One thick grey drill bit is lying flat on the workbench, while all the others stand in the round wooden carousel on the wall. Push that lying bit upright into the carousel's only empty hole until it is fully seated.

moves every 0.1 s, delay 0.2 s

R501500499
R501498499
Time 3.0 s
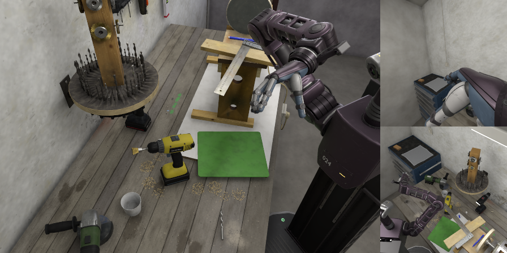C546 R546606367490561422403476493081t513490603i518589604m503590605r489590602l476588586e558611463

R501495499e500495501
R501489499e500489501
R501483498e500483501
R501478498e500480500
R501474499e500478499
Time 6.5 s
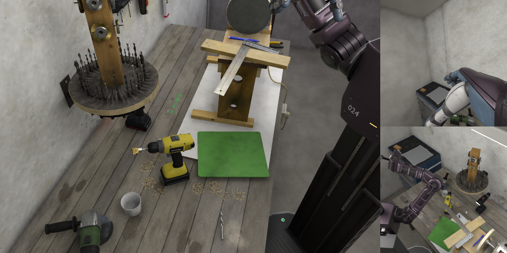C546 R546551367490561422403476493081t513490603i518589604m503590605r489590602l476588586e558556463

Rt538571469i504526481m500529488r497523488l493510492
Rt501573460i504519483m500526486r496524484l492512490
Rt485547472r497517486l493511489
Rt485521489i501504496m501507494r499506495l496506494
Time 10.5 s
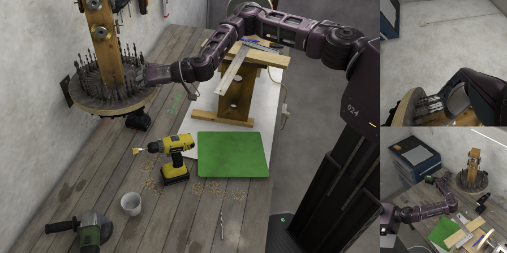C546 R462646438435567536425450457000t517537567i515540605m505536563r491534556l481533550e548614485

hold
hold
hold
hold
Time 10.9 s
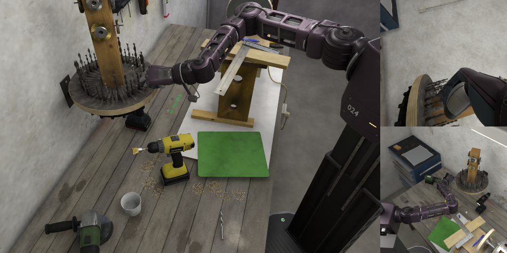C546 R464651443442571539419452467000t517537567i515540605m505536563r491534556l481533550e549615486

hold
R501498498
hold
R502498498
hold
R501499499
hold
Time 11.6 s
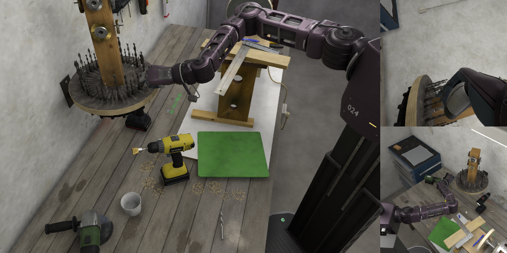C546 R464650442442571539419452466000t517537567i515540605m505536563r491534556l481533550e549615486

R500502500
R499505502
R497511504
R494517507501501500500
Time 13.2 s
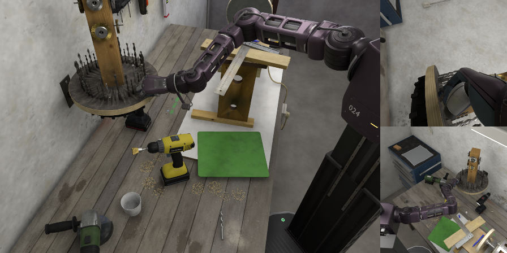C546 R459665450441571540419452466000t517537567i514542605m505536563r491534556l481533550e548619485

R514503526500490499500
R514503529501489500500
R512503531501488500500
R509503532500488499500
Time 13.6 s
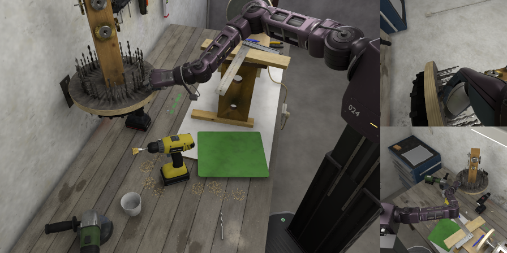C546 R464665459437571532424452456000t517537567i514541605m505536563r491534556l481533550e556616492

R506502531500489499500i500497499
R504502529500489499500
R502503525500491499500
R501503521500493499500
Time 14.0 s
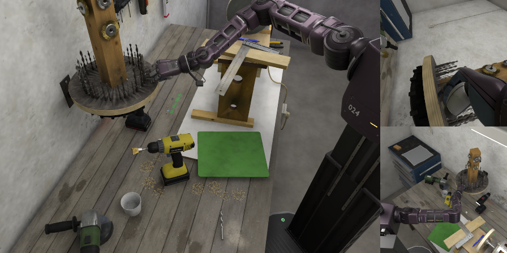C546 R467665471432570522432452445000t517537567i514540605m505536563r491534556l481533550e565612498

R500503514500495499500
R499503509501496499500
R500500504
R502495501i501495498
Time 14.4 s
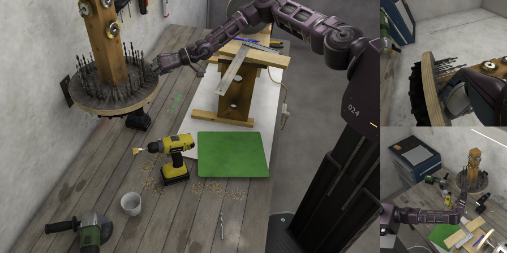C546 R468665478431570516437452440000t517537567i514541605m505536563r491534556l481533550e568611500

R508487500
R517478500
R527475501i500501500e528489513
R534479502e533488513
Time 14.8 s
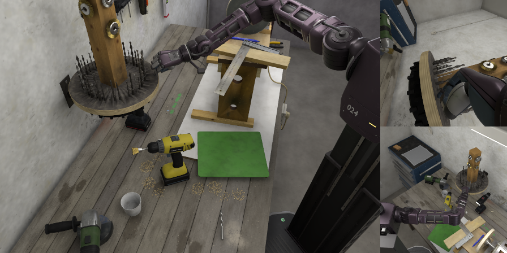C546 R469662480431571515437453438000t517537567i515537603m505536563r491534556l481533550e570610501

R530486501e526489509
R521492500e517490505
R511496499
R504498498
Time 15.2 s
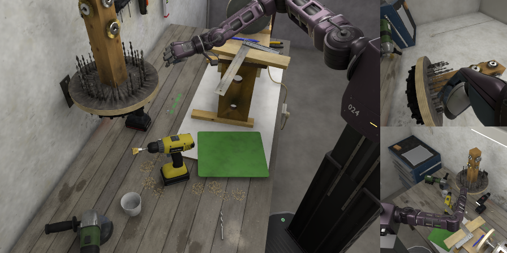C546 R481655482431571516437453438000t517537567i515538603m505536563r491534556l481533550e581605506

hold
hold
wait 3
R499500497
hold
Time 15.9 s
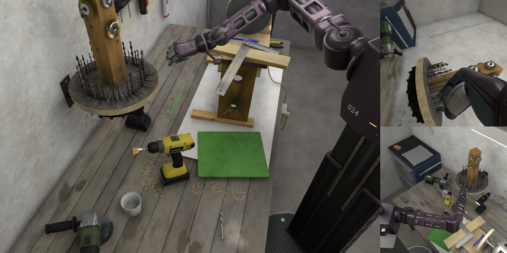C546 R483655482431571515437453438000t517537567i515538603m505536563r491534556l481533550e584603506

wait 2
Ri499502501
Rt500500503i499505502
Rt499497517i498518504
Rt498482533i498534503
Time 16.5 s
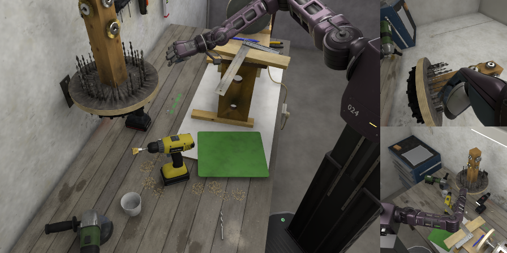C546 R482655482431571515437453438000t517537567i515539604m505536563r491534556l481533550e583603506

Rt496462533i499540500l501500500
Rt497459519i500532496
hold
Rt499485498
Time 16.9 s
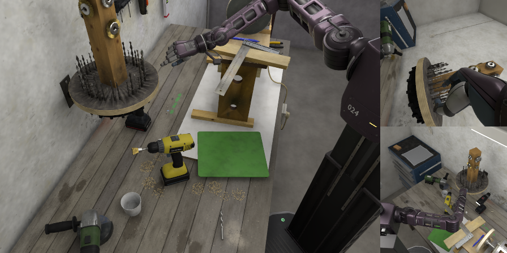C546 R482655482431571515437453438032t514513604i513577607m505536563r491534556l482533550e583603506

Rt499493498
hold
hold
R499499493499500499500t500507500i499490499
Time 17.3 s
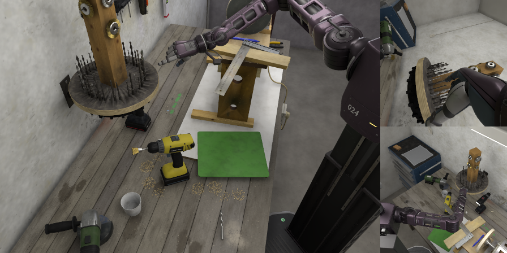C546 R482655482431571515437453438059t513491603i513589604m505536563r491534556l482533550e583603506

R498499487498501497500t501513496i500484491
R495500475497502493500t500517489i500485488
R493502465496504490500t500513488i501490489
R492505454494505487500t500511491i501490495
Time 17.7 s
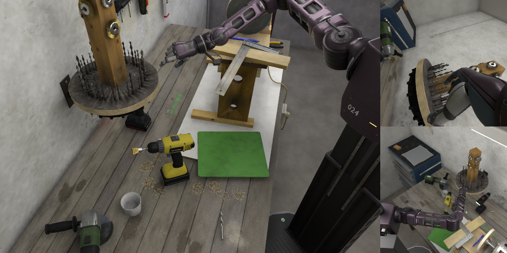C546 R482655480432572514436453439047t513497603i512577603m505536563r491534556l482533550e582602506

R493508448493505486500t501510496i501490498e469496485
R496511444492505485500t501509499i501494500e471511487
R499515442492506486500t501504500i501495500
R504519443492506486500t500501500i501496500
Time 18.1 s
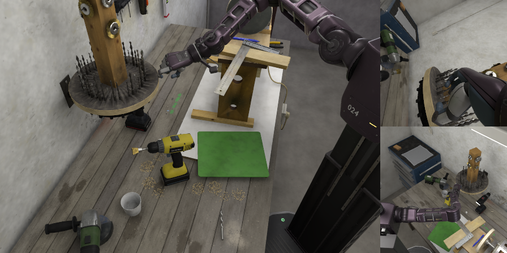C546 R479658461448584512425461447021t514515591i514562592m505536563r491534556l482533550e571596500

R509523445493506487500
R514526448494505489500t500501500i500498500e490578484
R518529451495505492500t500504500e492568479
R524533456496505494500t500501499i500498499r500500499e496555478
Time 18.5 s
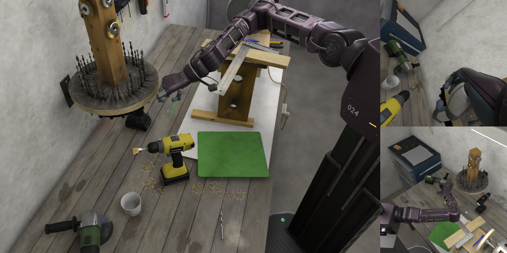C546 R481666439465594506414471458016t514518591i515557592m505536563r491534556l482533550e562615496

R528535459497505496500t500504498i500495498m500500498r500500498l500500499
R532538465497504498500t500500499i500499500m500500499r500500499l501500500
R535540470498504500500t500503500i500498500
R537541475499503501500t500500501i499503501m500500501r500500501l500500501
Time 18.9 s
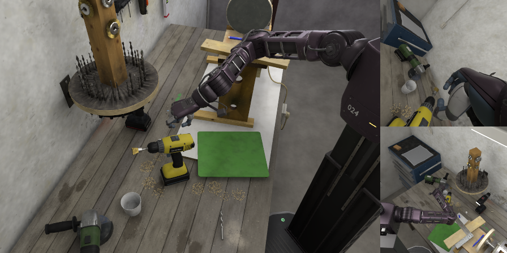C546 R491679422473596503409476465011t514521590i515554590m505536562r491534555l482533549e560639488

R539542477500503502500
R539543480500503502500
R539544480500504502500i500501500
R536545481500505501500e527533481
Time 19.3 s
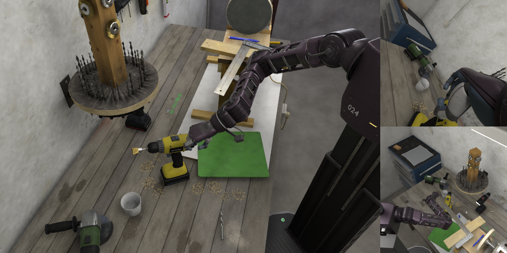C546 R505696412472596503408474470012t514522590i514556591m505536562r491534556l482533550e566655481

R534546481500505500500
R531549481500506498500
R529550482499507497500
R525553482498508494500
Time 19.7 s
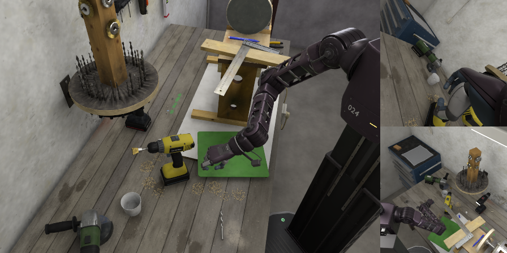C546 R519714405471596505407473476012t514522590i514557591m505536562r491534556l482533550e577669473

R521554483498509492500e518520469
R514554484497510490500e510516467
R508553485496511488500e505513466
R502546488496511488500e500509468
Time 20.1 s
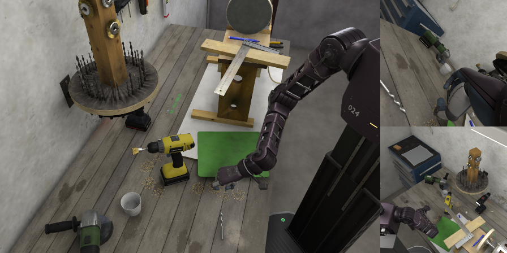C546 R529735398480598505403481487012t514522590i514557591m505536562r491534556l482533550e587679461

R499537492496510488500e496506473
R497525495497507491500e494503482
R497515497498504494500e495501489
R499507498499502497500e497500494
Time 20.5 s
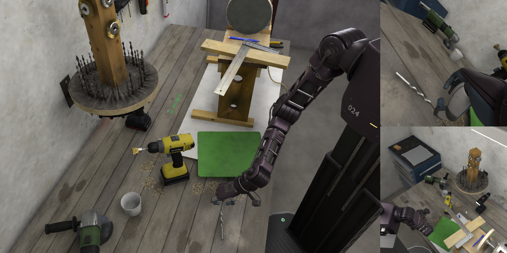C546 R530753394496600501400496502012t514522590i514557591m505536562r491534556l482533550e587683449

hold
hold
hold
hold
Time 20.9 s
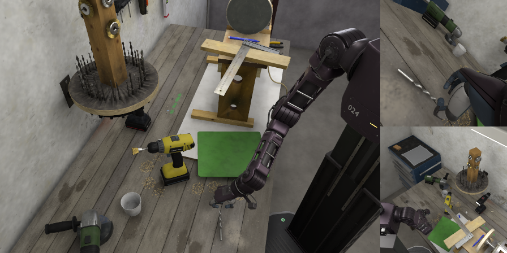C546 R529756393500600500400500505012t514522590i514557591m505536562r491534556l482533550e586684445

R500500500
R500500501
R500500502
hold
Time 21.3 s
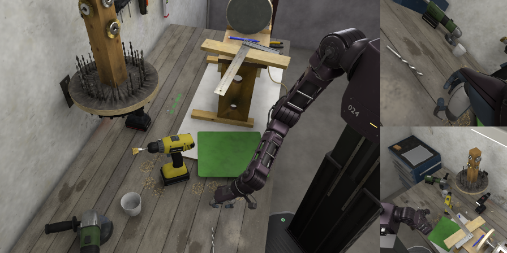C546 R529756393500600500400500505012t514522590i514557591m505536562r491534556l482533550e586684445

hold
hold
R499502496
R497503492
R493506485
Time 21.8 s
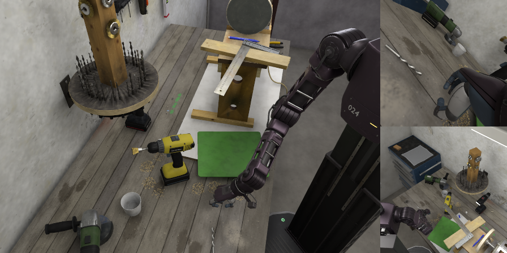C546 R529756394500600500400500505012t514522590i514557591m505536562r491534556l482533550e586684446

R490508478
R486511470
R483514466500499501500
R484515469
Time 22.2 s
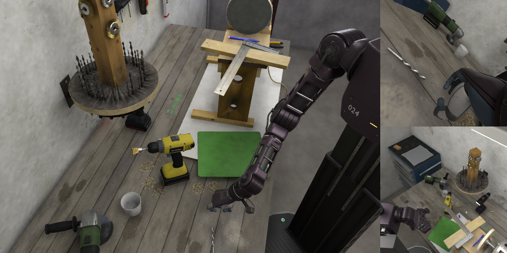C546 R527758389500600500400500505012t514522590i514557591m505536562r491534556l482533550e584684439

R487515474
R493514484
R497513492
R500510498
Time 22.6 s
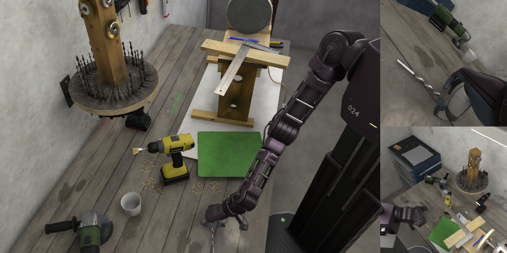C546 R520764378500600500400500504012t514522590i514557591m505536562r491534556l482533550e577682422

R501508499
hold
hold
hold
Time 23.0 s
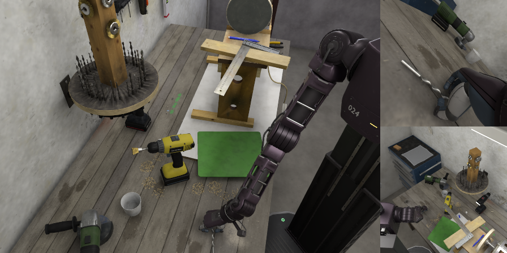C546 R519768375499600500400499504012t514522590i514556591m505536562r491534556l482533550e575679414

Rt501504501i500496502
hold
Ri500496501
Ri500496501
Rt500502501i500496501
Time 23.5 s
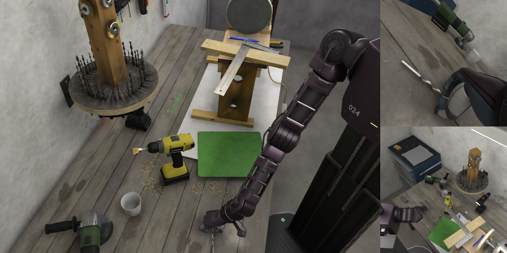C546 R519768375499600499400499504008t514524590i515554591m505536562r491534556l482533550e575679413

hold
Rt500497501i500496501
Ri500496501
hold
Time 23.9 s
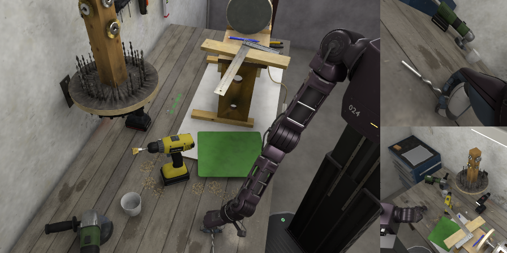C546 R519768375499600499400499504005t514526590i515550591m505536562r491534556l482533550e575679413

Ri500496501
hold
Ri500496501
hold
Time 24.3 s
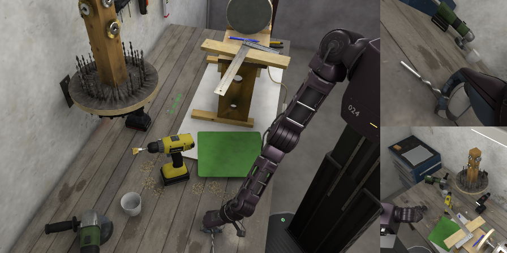C546 R518768375499600499400499504005t514524590i516546591m505536562r491534556l482533550e574679413

Rt501501500i500499500
Rt501504499i500498499m500500498r500500498l501500498
Rt501507498i501496498m500500497
Rr500500497
Ri501495499m500500497l501500498
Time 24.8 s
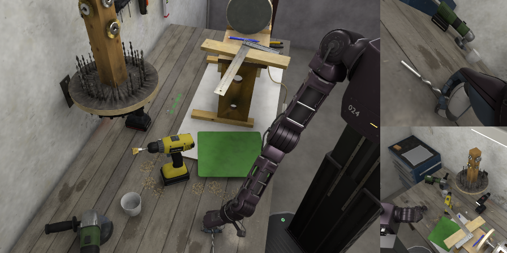C546 R519768375499600499400499504001t514526589i516544590m505536561r491534555l482533549e574679413

Rt501505499m500500497r500500498
hold
Ri500494498m500500497r500500498l500500498
hold
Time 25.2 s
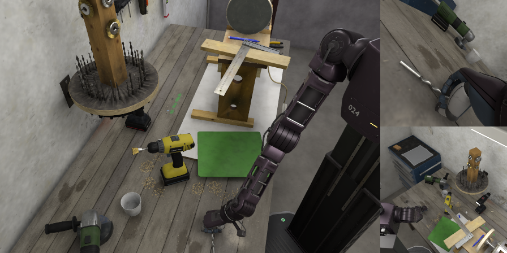C546 R519768375499600499400499504000t515527589i517544590m506536557r492534552l483533547e574679413

R502502501
R502499501i501495499m500500498r500500498l500501498
R502496501t501504499
R502492501m500501498r500501498
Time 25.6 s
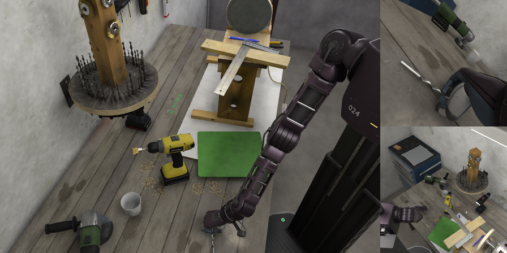C546 R519768375499600499400499504000t514527589i516543590m506536555r492534551l482533545e575679413

R501488501t500504498i501495497l500501499
R501485500m500501499r500501499
R501480499501499500500r500501499
R500471499l500501499
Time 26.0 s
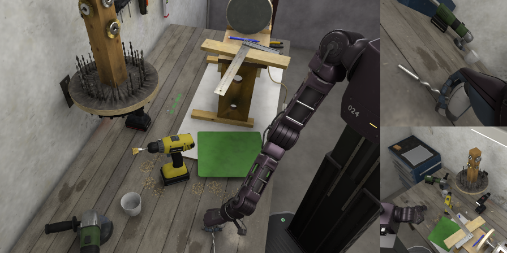C546 R519764376500600500400500504001t514527590i517543592m506537553r492534548l482534543e576680418

R498460500503498502500r500501499e500503526
R495449502504497503500
R492445503506495504500
R487444504508495505500
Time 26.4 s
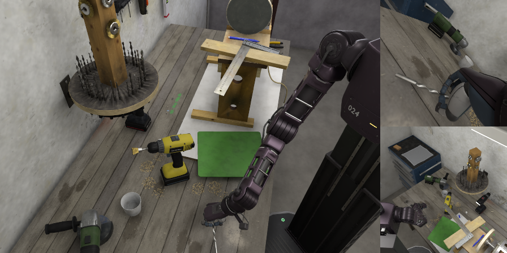C546 R518751376498600502400498502001t514527590i517543592m506538553r492535547l482535542e578682426

R482443505509494506500
R478444506510494506500
R475448508511493506500e489495500
R472450510512493506500e497498492
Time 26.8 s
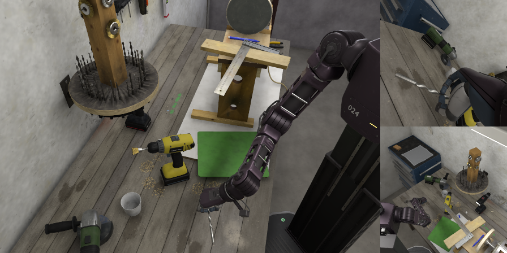C546 R514732378492599511400492495001t514527590i517543592m506538553r492536547l482535542e574681433

R471451511512494507500e504502483
R471452513513494507500e503501479
R471453514514494506500e501499478
R470453515514495506500e495496479
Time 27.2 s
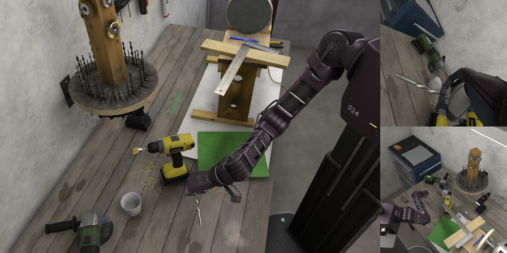C546 R501709383481595526403485483001t514527590i517543592m506538553r492536547l482535542e571680431

R470452516514495506500e491493480
R472453516514495506500e488491483
R473451517515496506500e485489484
R474451518515496506500e483488485
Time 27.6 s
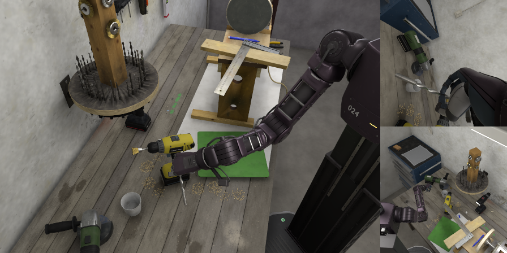C546 R488690390472586541405482473001t514527590i517543592m506538553r492536547l482535542e570679423

R476451518515497505500t501503499i500495496e481486487
R477450519515497504500e479484490
R478451520515498504500e478482493
R478451522516498504500e477481497
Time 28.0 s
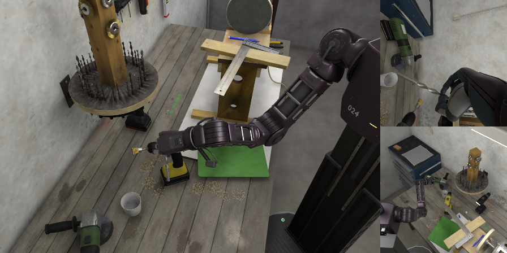C546 R477670398464574556408482464001t515527590i516543591m506538553r492536547l482535542e563674417

R478452524516498504500e475480502
R478454526516499503500e474479508
R476457529517499503500e474478513
R475460533518500503500e477479512
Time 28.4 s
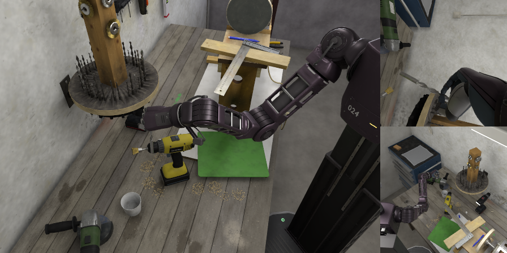C546 R468651408459559569410486458001t515527590i516543591m506538552r492536547l482535542e554666415

R473467537517500502500e484483505
R472475541517500502500e487485506
R474486540515501501500
R479495537512501501500
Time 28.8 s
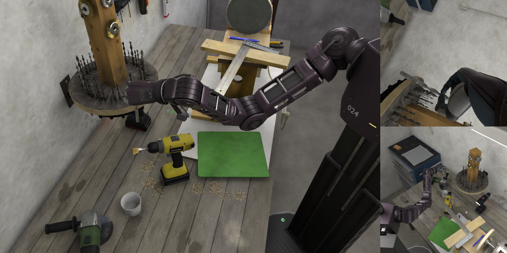C546 R458637420458543580410493456001t515527590i516543591m506538552r492536547l482535542e545658419

R484501530509501501500
R490503521506500501500
R496502511
hold
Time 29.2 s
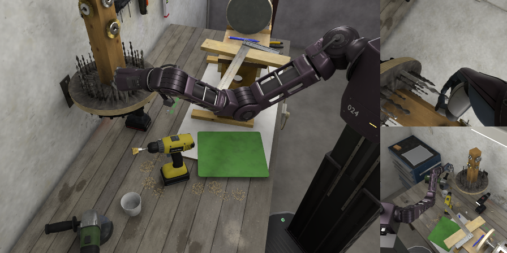C546 R448634436459527587410500457001t515527590i516543591m506538552r492536547l482535542e541654425

R502500500500500500500
hold
hold
hold
hold
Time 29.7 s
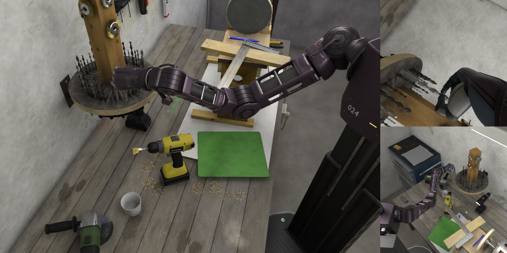C546 R447635438458525587410501457001t515527590i516543591m506538552r492536547l482535542e541654428

R503498499
hold
R503498499
hold
hold
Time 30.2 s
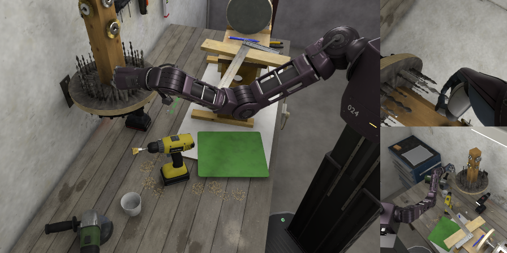C546 R448635438458525587410501457001t515527590i516543591m506538552r492536547l482535542e541654428

hold
R501499501
R500500503499500499500
R498502508
R497504512498500498500
R495506516497500498500
R494506518497500498500
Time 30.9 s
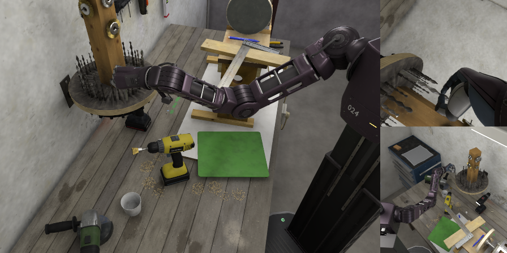C546 R447635440459527587410501457001t515527590i516543591m506538552r492536547l482535542e541654428

R494505517497500499500
R495505514
R497504509t499503499
R498504507
